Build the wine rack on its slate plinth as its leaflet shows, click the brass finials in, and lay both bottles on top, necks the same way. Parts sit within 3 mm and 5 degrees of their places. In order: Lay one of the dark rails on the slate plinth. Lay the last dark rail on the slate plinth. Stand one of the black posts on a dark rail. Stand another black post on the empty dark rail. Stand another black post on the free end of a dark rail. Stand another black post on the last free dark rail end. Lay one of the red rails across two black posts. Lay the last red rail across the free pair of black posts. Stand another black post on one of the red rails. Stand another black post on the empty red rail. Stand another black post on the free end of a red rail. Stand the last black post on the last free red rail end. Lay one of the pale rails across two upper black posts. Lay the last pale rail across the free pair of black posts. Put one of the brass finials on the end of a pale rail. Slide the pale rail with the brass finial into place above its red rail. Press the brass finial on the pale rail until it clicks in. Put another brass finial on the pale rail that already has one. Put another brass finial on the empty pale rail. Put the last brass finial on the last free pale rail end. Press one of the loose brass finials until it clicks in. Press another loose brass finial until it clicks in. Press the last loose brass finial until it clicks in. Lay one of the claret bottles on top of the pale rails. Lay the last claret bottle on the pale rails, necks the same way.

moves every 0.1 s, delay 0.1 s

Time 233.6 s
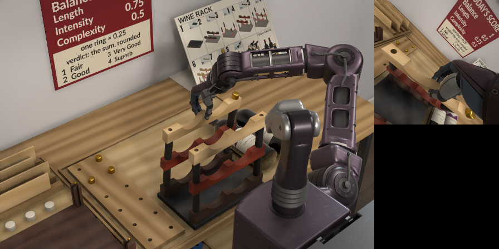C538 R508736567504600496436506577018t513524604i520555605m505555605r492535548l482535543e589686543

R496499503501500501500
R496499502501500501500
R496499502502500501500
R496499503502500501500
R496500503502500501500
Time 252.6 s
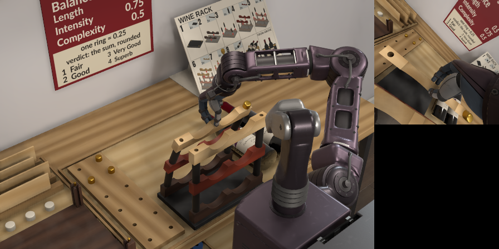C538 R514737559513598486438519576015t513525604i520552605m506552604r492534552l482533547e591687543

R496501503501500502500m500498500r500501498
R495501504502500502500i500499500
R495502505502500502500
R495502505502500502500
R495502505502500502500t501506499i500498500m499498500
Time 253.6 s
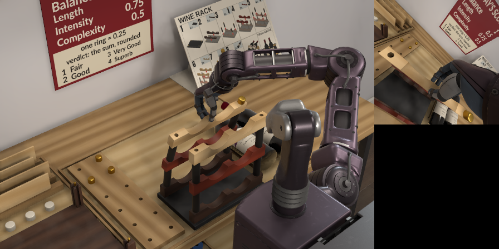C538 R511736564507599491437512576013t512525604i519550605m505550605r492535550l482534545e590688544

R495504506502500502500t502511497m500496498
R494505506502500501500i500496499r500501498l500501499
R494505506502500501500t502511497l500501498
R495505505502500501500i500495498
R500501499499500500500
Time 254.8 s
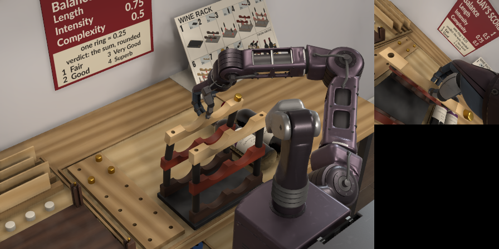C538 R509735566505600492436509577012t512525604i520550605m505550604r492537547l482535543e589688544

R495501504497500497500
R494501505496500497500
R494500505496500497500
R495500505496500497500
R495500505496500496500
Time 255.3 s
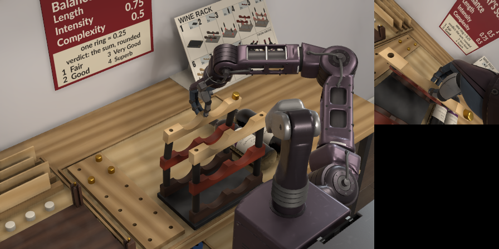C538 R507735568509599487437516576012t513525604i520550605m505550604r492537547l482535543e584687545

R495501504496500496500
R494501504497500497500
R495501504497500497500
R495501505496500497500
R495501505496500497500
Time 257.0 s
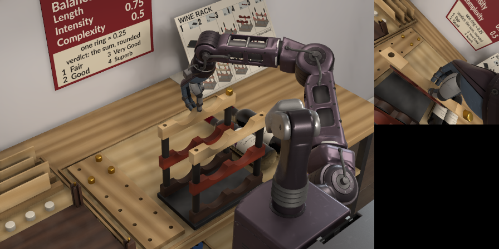C538 R503735573520595475439533573013t513525604i520550605m505550604r492537547l482535543e573686545

R500499499t500495500i500505500m500506500
R500498499t500488500i500512501m500512501r500498502l500499503
R500494498t500487500i500511501m500511501r500499503l500499502
R500490498t500493500r500499504l500499504
R500486498t500499500i500504500r500499503l501498503
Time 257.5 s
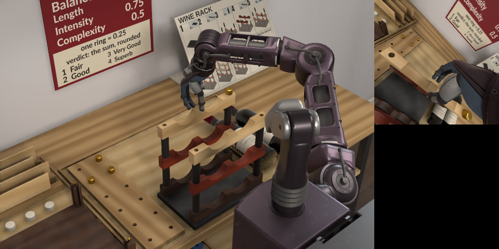C538 R504733573520595475439532573038t512512604i520563606m505563605r492535550l481534545e573686545

R499485498r500498504l501498503e499492496
R499487498m500501500l501499503e498490495
R500490499r500499503e498491495
R500494499e500495497
Rl500500501
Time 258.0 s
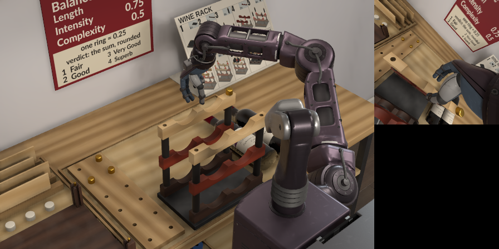C538 R504728573520595475439532573037t513514604i520564606m505564605r492533554l482533549e572682543

Rr500501501
hold
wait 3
Rt513507501i500508500m500504501r500500501
Rt534522495i501529495m500517502r500498512l501498504
Rt544540482i502545485m500538498r497519539l497506524
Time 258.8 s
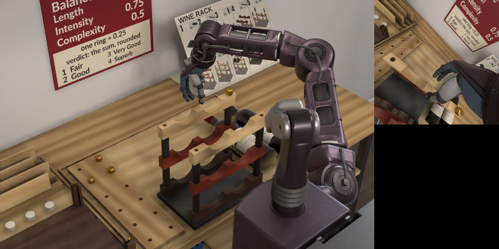C538 R503728573520595475439532573039t526520605i521574606m505569606r492533558l482532551e572682543

Rt533554467i502543480m499551487r493562541l489535537
Rt503556461i501529480m498543483r494588513l480564522
Ri500513488l485561502
Rt487520485i500507493m499509493l495541485
Rt493506496i500502498m500507493l501516489
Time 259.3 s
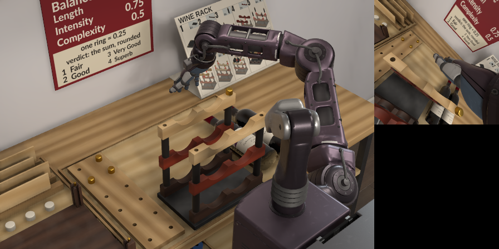C538 R503728573520595475439532573023t550586563i522619583m504624591r485619585l465596578e572682543

Ri500501499r500503497l501507494
R502501501502500502500t498500501i500501500
R505503503505501504500t499500501l501501498
R509506507509501507500t499500500
R512507510512500509500l500501499
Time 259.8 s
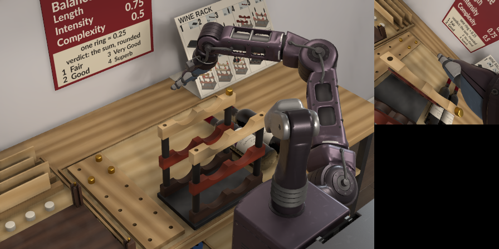C538 R505729574516597480439525575025t547587563i522621581m504629586r485622582l467602573e576682543

R514509513514500511500t500500499i500501499
R515509513515500512500l499502498
R515509513515500512500t501500500e536521502
R515509513515500512500l500501498
R515509514514500512500
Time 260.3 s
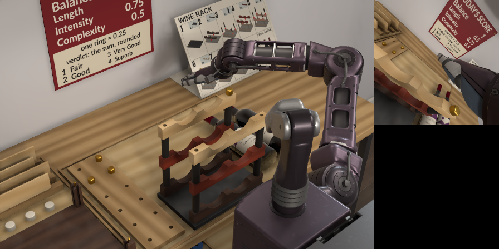C538 R511734582496600504437495577026t547587562i523622580m504629586r485622582l466603572e593690544

R514507513515500512500
R514507513515500512500l500501499e531530498
R514506512514500511500
R513505511512500510500
R510505509510500508500l499501498
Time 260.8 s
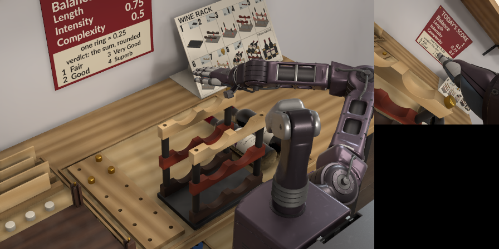C538 R518737590477594526440465572026t547587563i523622580m504629586r485622582l467604571e607702543

R506509506507500506500
R503513503505500503500
R501514501l500501499
R500510500
R500506499
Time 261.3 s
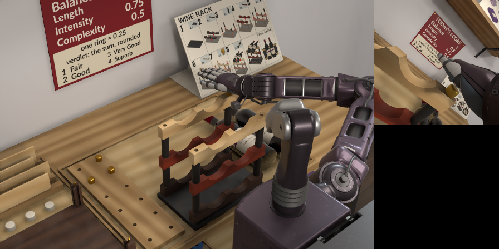C538 R519742592472590533443457569025t547587563i523622580m504629586r485622582l466603572e610707542

Rl500501498
hold
hold
R500501499l500501499
R500504499
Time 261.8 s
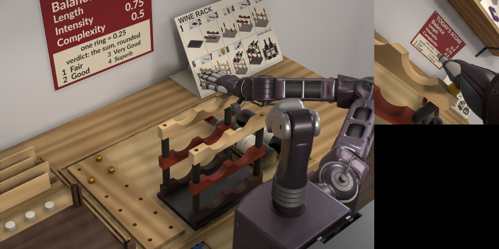C538 R519743592472590533443457569025t547587563i523622580m504629586r485622582l467603572e610707542

R500506498l500501499
R499507498l500501498
R499507498
R499507499
R500507499l500501499
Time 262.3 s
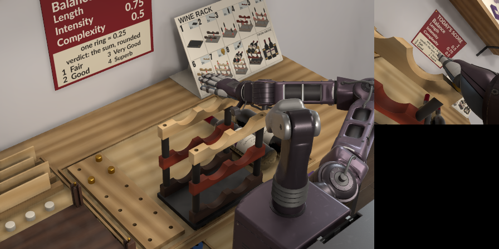C538 R520746592472590533443457569025t547587563i523622580m504629586r485622582l467603572e610709542

R500507499
R500508498
R499509499l499501498
hold
R499507500
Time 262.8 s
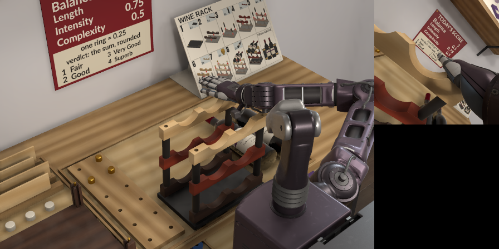C538 R520748591473590534442456569025t547587563i523622580m504629586r485622582l466603572e610709543

Rl500501499
Rl500501499
hold
Rl500501498
hold
hold
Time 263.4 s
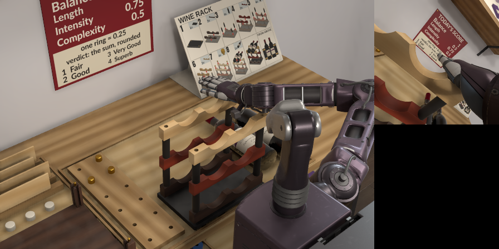C538 R520748591473590534442457569025t547587563i523622580m504629586r485622582l467603572e610709543

R499510500l500501499
R499512500l500501499
R500515500
R499516501l500501498
R499517502
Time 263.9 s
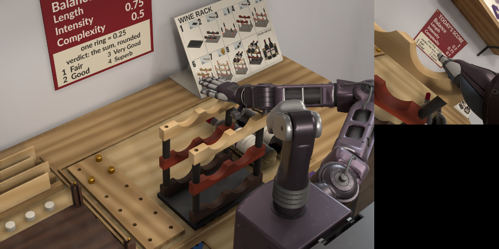C538 R520748591473590534442457569026t547587563i523622580m504629586r485622582l467604571e610710543

R498518502
R499518502l499501499
R499518502l499500499
R499518503499501502500l499501499
R499519503l500501499
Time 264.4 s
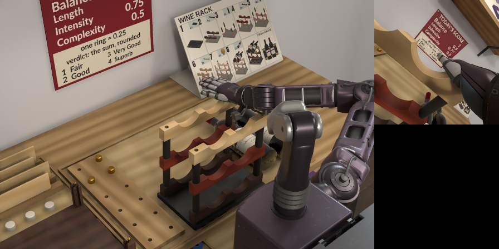C538 R520748591473590534442457569025t547587563i523622580m504629586r485622582l466603572e609710543

Rl501500500
Rl501500500
hold
R498519503l499500500
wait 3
R499516503
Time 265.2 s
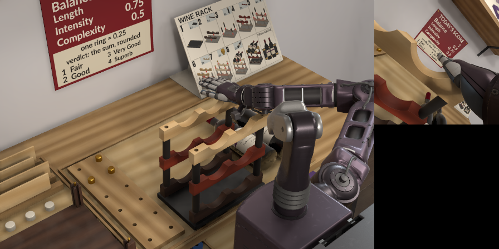C538 R520748591473590534442457569025t547587563i523622580m504629586r485622582l466603571e609710543

R499512503
R499509503
R498504503
R499496502
R499488502499501502500
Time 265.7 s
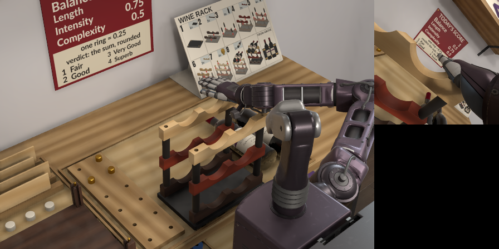C538 R520748591473591533442458570025t547587563i523622580m504629586r485622582l466603571e609709543

R499481501497505500500
R499479499494510499500
R499479498491514497500
R500480499489516496500
R501480500489516496500
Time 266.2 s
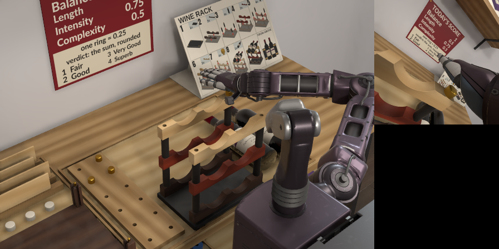C538 R520739592481595526454468582025t547587563i523622580m504629586r485622582l466603571e605703544

R501481500489516496500
R500480500489516496500e479477502
R499480499489516495500
R499479499489516495500e477474499
R500481498490515496500e478475497
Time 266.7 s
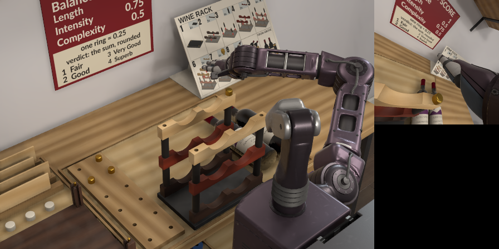C538 R521730592493599511476487596025t547587563i523622580m504629586r485622582l466603571e595693545

R500483498491513497500e481475495
R500486498493511497500e483478494
R500489499495508497500e487483495
R500493499497505498500e491489496
Re496494498
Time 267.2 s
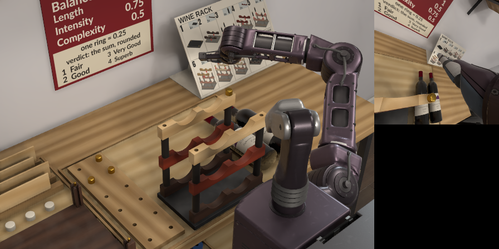C538 R521724591498600501493499600025t547587563i523622580m504629586r485622582l466603571e587683542

hold
R500499499500500500500
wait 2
Rt502499500i500499501
Rt515484510i499492509m500494505r500493507l500499501
Rt518460525i499483516m501482513r502461519l502482513
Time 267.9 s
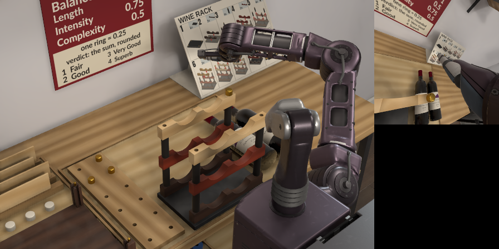C538 R521723591499600500493500600026t550585564i522620582m504628587r485621583l466603572e587683542

Rt501435537i498476519m501473517r504424505l510447512
Rt465422534i498476516m501468514r506423472l515433487
Rt454437520i499483510m501477508r505450457l512449467
Rt463461505l508479468
Rt482481498i500496502r500497489l505497486
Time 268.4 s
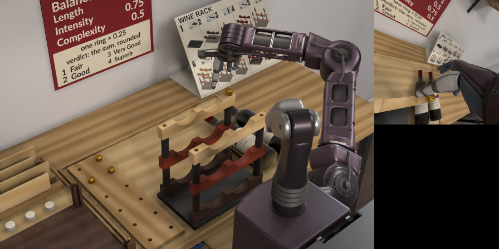C538 R521724591499600500493500600080t523497605i520590604m505591605r492534561l481533556e587683542

Rt491492498r500500495l502500495
Rt493497499r500500497l501500497 B501502501
B504510504
B509521509
Rl500500499 B513533513
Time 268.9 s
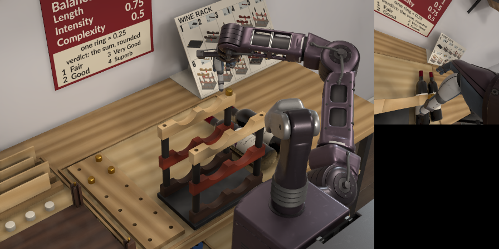C538 R517724590498600500492500600080t513490603i520589604m505590606r492534556l482533551e582682541

B517542517
B520552521
B523558524
B524562526
B526564527
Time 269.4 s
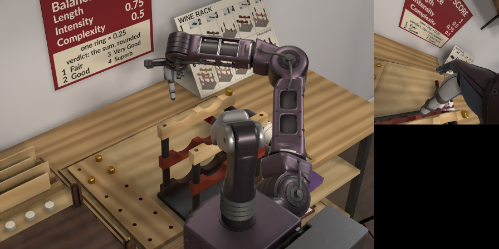C538 R477723577499600500484500599080t512490603i520589604m505590606r492534556l482533550e547682534

B525565526
B525564526
B523559524
B521552522
B518545518
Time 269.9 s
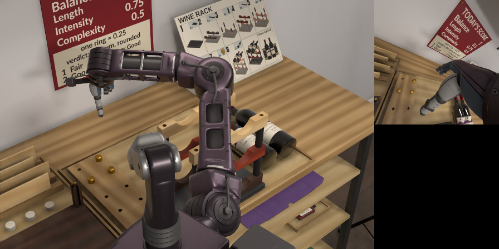C538 R433724558499600500476500597080t512490603i520589604m505590606r492534556l482533550e507683522

B514536515
B510526511
B506514506
hold
hold
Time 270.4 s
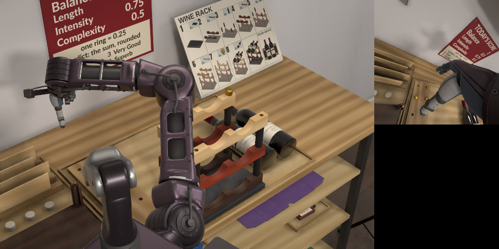C538 R417723550499600500473500596080t512490603i520589604m505590606r492534556l482533550e492683516

hold
hold
hold
hold
hold
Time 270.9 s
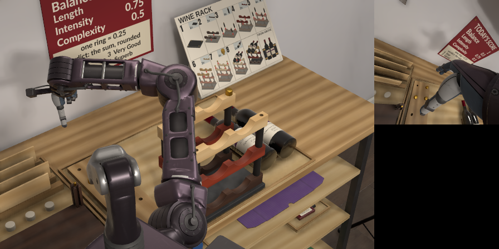C538 R418724551499600500473500596080t512490603i520589604m505590606r492534556l482533550e492683516

hold
hold
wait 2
R501506504500501500500t500511501i500486501m500488499
R504514510500503500500
R506525519500506500500t500512501i500487501m500489500
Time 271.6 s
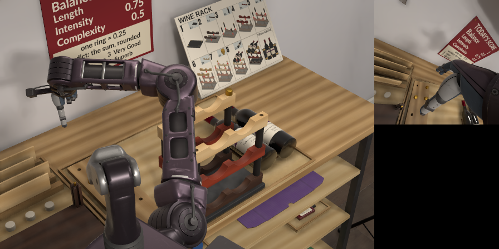C538 R418725552499600500473500596076t512495604i520582606m505584605r492534556l482533550e492684517

R508533526500507500500t500511500i500490500m500488500
R509539531500509500500t500512500i500489500m500488500
R510542533500509499500t500512500i500490500m500488500
R510542533501510499500t500502500i500501500m500499500
R510542533501509500500t501506500i500498500m500497500r500500499l500500499
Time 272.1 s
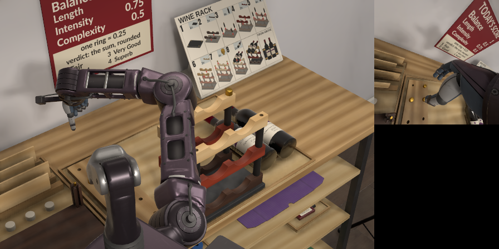C538 R422742566499600499486501599041t512512605i520565606m505567605r492534556l482533550e490693521

R510542533501509500500t500503500i500497500m500496500r500500499l501500500e490527508
R511543533500509500500m500495500r500501500e488532508
R510544532501509500500m500499500r500500501e486535507
R510545530501509500500t500507499i499496499m500497499r500500499l500500499
R508546525501508500500t500502500i500498500m500499500r500499500l499500500
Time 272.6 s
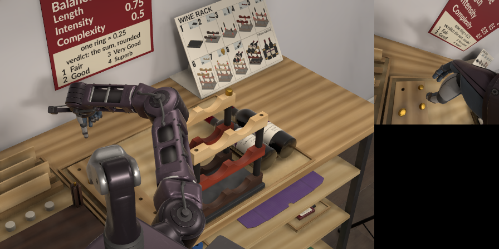C538 R427763583500600500502500600035t512515605i520562606m505564605r492534556l483533550e483707524

R506547519500506500500i500500499
R503543511t500498500i500502500r500500501l500500501
R502537506501502500500
R501525501
R501516500
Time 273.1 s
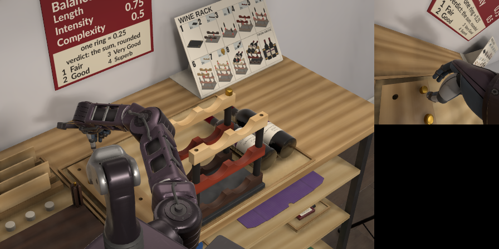C538 R429784590500600500509500600033t512517604i520562605m505562605r492533556l482533550e476719524

R500508499
hold
hold
hold
hold
R500506498
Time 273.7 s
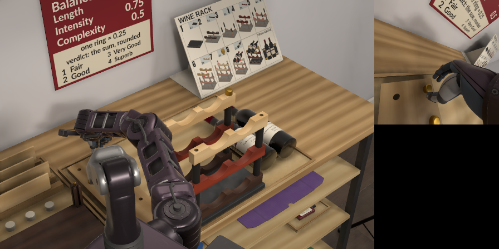C538 R429788590500600500510500600033t512517604i520562605m505562605r492534556l482533550e475721523

R500514498t500505500i500495500m500495500
R500518499
R500515499m500495500
R500508499t500504500i500495500m500495500
Rt500503500i500495500m500495500
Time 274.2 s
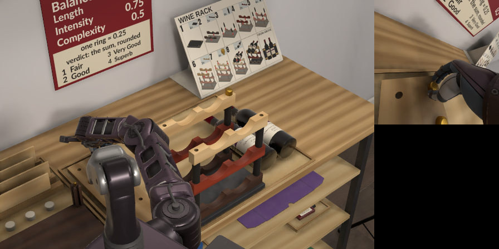C538 R429794590500600500510500600022t513522604i520557605m505557605r492534556l482533550e473725523

R500499498t500504500i500495500m500495500
Rt500504500i500495500m500495500
Rt500504500i500495500m500499500
Rt500499500i500495500
Rt500503499i500499499m500497499
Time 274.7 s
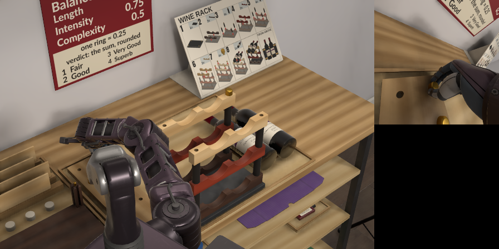C538 R429794590500600500510500600015t513524605i520551606m505553606r492534556l482533550e473725523

Rt501509497i499497498m500494497r500500498l500500498
Rt501512496i499496498m500493497l501500498
R500495499t501511497m500494498r500500497
R500487499l501501498
R500475499r500500498l501500498
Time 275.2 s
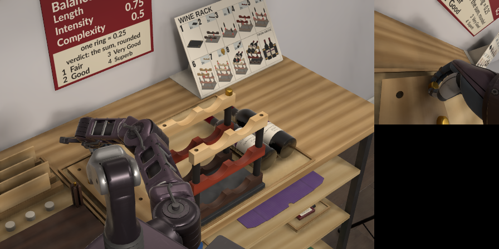C538 R429793591500600500510500600013t513525604i520551605m506552605r492534553l483533548e473724523

R500464498500499500500r500500498
R500452496500498500500t500511497i499495498r500500498l500500498
R499444491500495500500m499493497r500500498l500500498
R498440486500491500500t501513496i499494498r500500498
R497441480500487500500t501514495m499492496r500500498l500500498
